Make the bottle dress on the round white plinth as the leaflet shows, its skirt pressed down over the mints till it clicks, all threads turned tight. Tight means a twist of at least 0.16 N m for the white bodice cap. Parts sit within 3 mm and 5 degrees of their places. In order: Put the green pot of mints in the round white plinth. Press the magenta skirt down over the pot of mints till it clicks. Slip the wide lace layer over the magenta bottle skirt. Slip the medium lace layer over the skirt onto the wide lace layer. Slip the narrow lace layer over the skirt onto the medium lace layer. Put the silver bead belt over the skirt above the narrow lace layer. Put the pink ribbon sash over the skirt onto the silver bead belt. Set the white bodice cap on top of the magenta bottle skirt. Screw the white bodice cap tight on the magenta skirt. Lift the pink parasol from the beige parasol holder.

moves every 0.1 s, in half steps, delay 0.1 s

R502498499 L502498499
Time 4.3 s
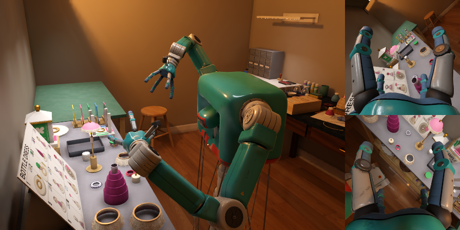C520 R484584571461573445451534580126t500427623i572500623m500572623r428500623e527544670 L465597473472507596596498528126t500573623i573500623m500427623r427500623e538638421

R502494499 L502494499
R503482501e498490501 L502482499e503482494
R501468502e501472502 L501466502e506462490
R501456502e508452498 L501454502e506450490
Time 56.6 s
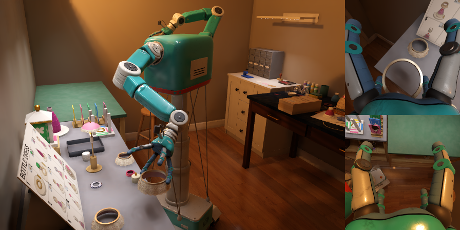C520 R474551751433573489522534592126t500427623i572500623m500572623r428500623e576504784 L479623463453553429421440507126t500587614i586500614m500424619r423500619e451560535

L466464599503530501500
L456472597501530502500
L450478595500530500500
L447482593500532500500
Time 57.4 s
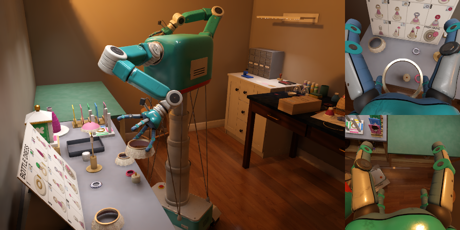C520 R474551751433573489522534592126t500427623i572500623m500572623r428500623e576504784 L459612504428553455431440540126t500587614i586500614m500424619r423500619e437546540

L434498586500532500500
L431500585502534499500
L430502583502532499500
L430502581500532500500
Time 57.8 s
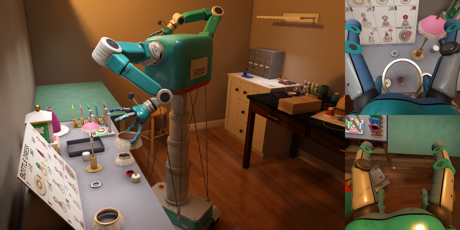C520 R474551751433573489522534592126t500427623i572500623m500572623r428500623e576504784 L445612523420553473442440555126t500587614i586500614m500424619r423500619e432538543

L430502581501532502500
L429500580501530502500
L427500581500528500500
L427500581502528499500
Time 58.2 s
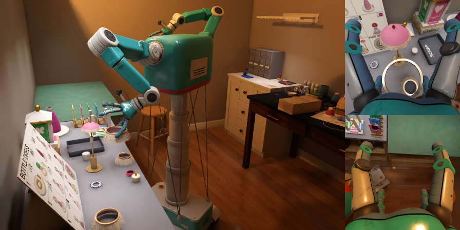C520 R474551751433573489522534592126t500427623i572500623m500572623r428500623e576504784 L429613541415553492456440566126t500587614i586500614m500424619r423500619e428529548

L427498581502526499500
L425496577500524500500
L425496577500524500500
L425496577500524500500
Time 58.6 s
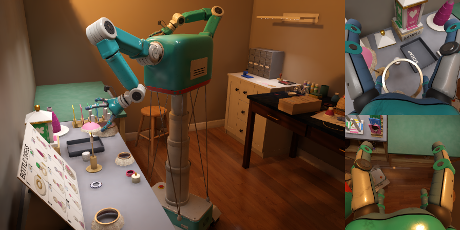C520 R474551751433573489522534592126t500427623i572500623m500572623r428500623e576504784 L413613559416553509470440574126t500587614i586500614m500424619r423500619e426519553

L423496578500522500500
L421494574500518500500
L421492574500516500500
L420490573500514500500
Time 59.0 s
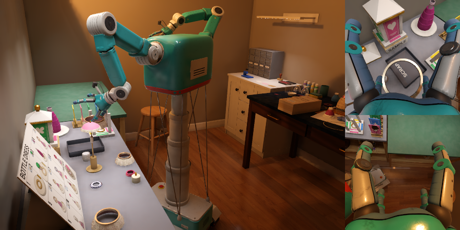C520 R474551751433573489522534592126t500427623i572500623m500572623r428500623e576504784 L397612576418553522482440578126t500587614i586500614m500424619r423500619e426513557

L418488572500510500500
L417486570500506500500
L416484568
L413480563500498500500
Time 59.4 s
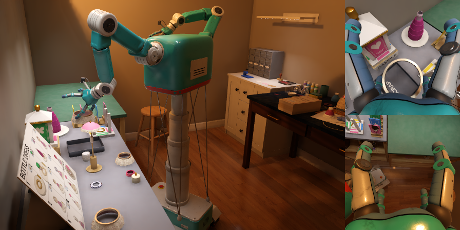C520 R474551751433573489522534592126t500427623i572500623m500572623r428500623e576504784 L379610592420553529488440579126t500587614i586500614m500424619r423500619e426512558

L411476559501492502500
L410474558501486502500
L410474556500484500500
L408478557500484500500
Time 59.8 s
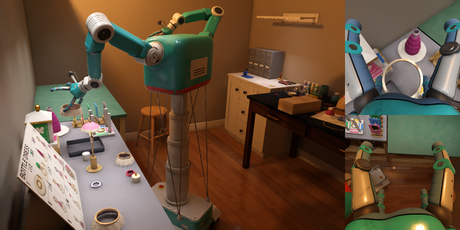C520 R474551751433573488522534592126t500427623i572500623m500572623r428500623e576504784 L360605606419552525485439578126t500587614i586500614m500424619r423500619e423518556

L408484557500484500500
L410490556499484498500
L410496558499486498500
L416504559500490500500
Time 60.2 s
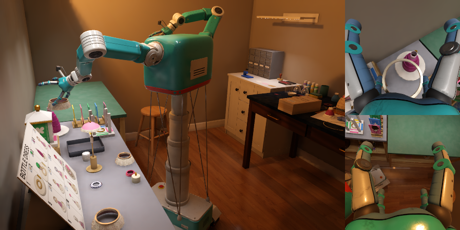C520 R474551751433573488521534592126t500427623i572500623m500572623r428500623e576504784 L340601618416552516476439576126t500587614i586500614m500424619r423500619e415536555

L425510555500494500500e448574547
L441512542
L459510530
L482506514
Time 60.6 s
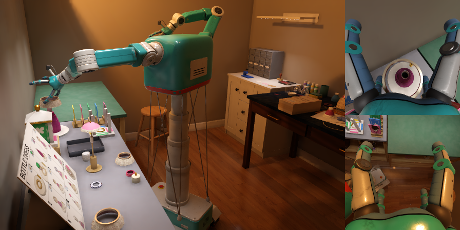C520 R474551751433573488522534592126t500427623i572500623m500572623r428500623e577504784 L323603629416553511472439574126t500587614i586500614m500424619r423500619e404553564

L496500502
hold
hold
hold
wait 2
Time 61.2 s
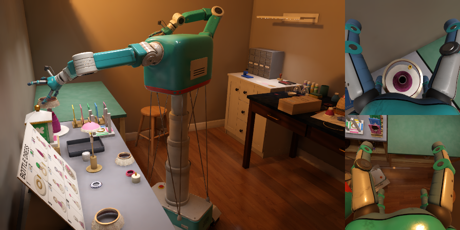C520 R474551751433573488522534592126t500427623i572500623m500572623r428500623e576504784 L321604631416553511472439574126t500587614i586500614m500424619r423500619e402555566

L501496497
hold
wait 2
L502512499
L503528501
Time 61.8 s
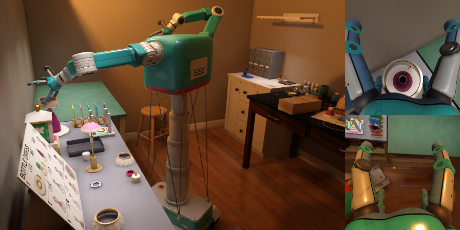C520 R474551751433573488522534592126t500427623i572500623m500572623r428500623e576504784 L321604631416553511472439574126t500587614i586500614m500424619r423500619e403555566

L503544501
L502552499
L502566499
L502578499
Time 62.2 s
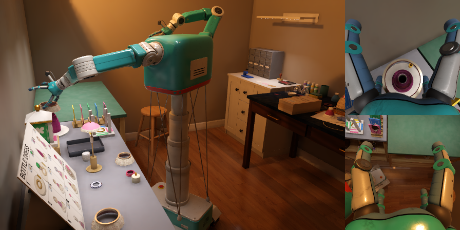C520 R474551751433573488522534592126t500427623i572500623m500572623r428500623e576504784 L321613631416553511472439574126t500587614i586500614m500424619r423500619e402560567

L502582499
L502580499
L503568501
L503552501
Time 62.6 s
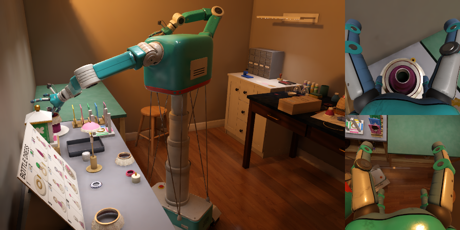C520 R474551751433573488522534592126t500427623i572500623m500572623r428500623e576504784 L321630631416553511472439574126t500587614i586500614m500424619r423500619e403572570

L502534499
L502522499
L502514499
L502512499
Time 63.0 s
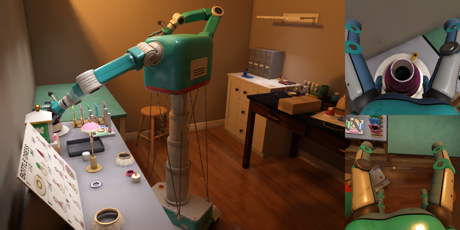C520 R474551751433573488522534592126t500427623i572500623m500572623r428500623e576504784 L321639631416553511472439574126t500587614i586500614m500424619r423500619e404578573

L500508500
hold
hold
hold
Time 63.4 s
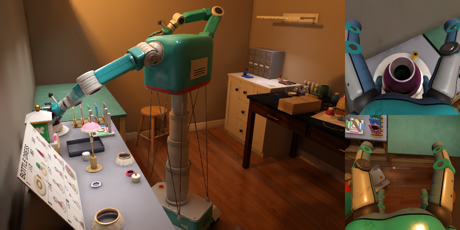C520 R474551751433573488521534592126t500427623i572500623m500572623r428500623e576504784 L321641631416553511472439574126t500587614i586500614m500424619r424500620e404579573

L502502499m500504502r504500502
Lm500500501r500500501
Lt500502499i502500499m500499500r498500500
L502498499t500503498i503500498m500498500r497500500
L502480499t500505496i505500496m500497499r497500499
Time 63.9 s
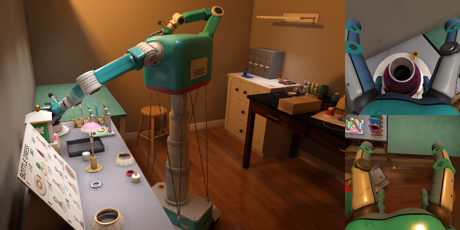C520 R474551751433573488522534592126t500427623i572500623m500572623r428500623e576504784 L321641631416553511472439574126t500588614i587500614m500422619r421500619e404578573

L502456499t500506494i507500495m500492496r492500495
L504430500499502498500t500503497i504500497m500487491r488500491
L512410498500504496500t500499501i499500500m500491493r491500493
L525396496499508494500t500496504i496500503m500496497r496500497
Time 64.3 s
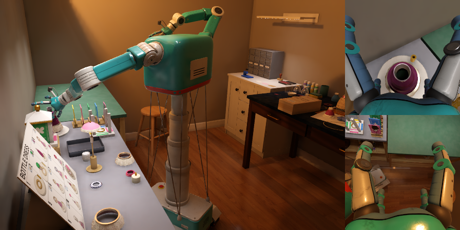C520 R474551751433573488522534592126t500427623i572500623m500572623r428500623e576504784 L322628631417554512472440575126t500592609i592500611m500411613r411500613e403569569

L538390496498512492500i497500502
L551390494498512492500r501500501
L560394494498510492500
L565398491498510492500
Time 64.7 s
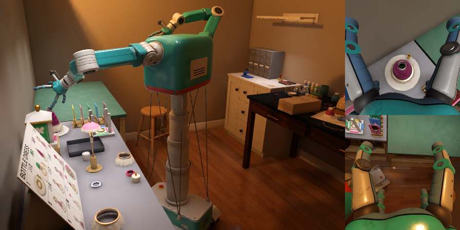C520 R474551751433573488521534592126t500427623i572500623m500572623r428500623e576504784 L331608630421558518475442577126t500589613i589500613m500411612r410500612e405552563

L566402488498508492500
L562414488499506494500
L552428491499506494500
L539446493500506496500
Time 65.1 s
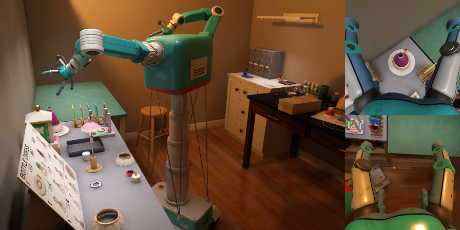C520 R474551751433573488522534592126t500427623i572500623m500572623r428500623e576504784 L345589628425562521476444580126t500589613i589500613m500411612r411500613e414531557

L528462497501504497500
L514480497499502498500
L504492498
hold
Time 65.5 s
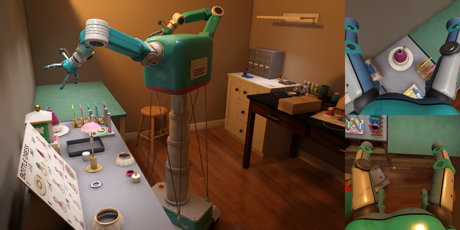C520 R474551751433573488522534592126t500427623i572500623m500572623r428500623e576504784 L350582628426564523477445580126t500589613i589500613m500411612r411500613e421522556

hold
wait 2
L502496508502502499500
L505494527503504501500
L510488554505508502500
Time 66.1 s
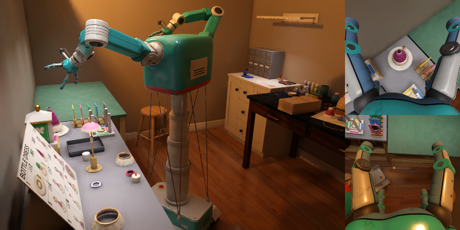C520 R474551751433573488521534592126t500427623i572500623m500572623r428500623e576504784 L350582629427564524478445580126t500589613i589500613m500411612r411500613e420522556

L516478579508512503500
L526468602509516504500e448550525
L537458618508520507500e437550539
L547448626506524511500e433546553
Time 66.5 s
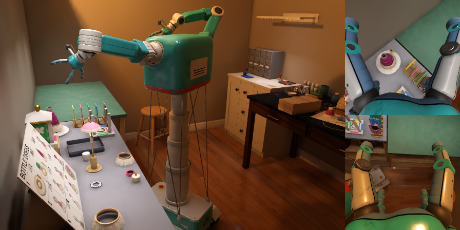C520 R474551751433573488521534592126t500427623i572500623m500572623r428500623e576504784 L354577647428560535487440579126t500589613i589500613m500411612r411500613e412530559

L557442624504526512500e435536565
L562438612504526512500e442526571
L562440594501524511500
L557448572501520511500
